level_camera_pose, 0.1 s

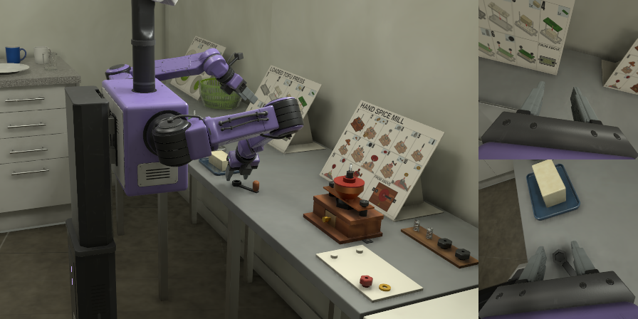R 16 749 2038, -19 77 61, 95 0 30, 50. L 54 546 2309, 65 67 36, 48 0 -87, 52. Base. Camera 784, 1 32 95, 100 -3 0
R504687760481577561595500530050 L514636827565567536548500413052 B500500500

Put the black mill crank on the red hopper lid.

R504691760481577561595500530050
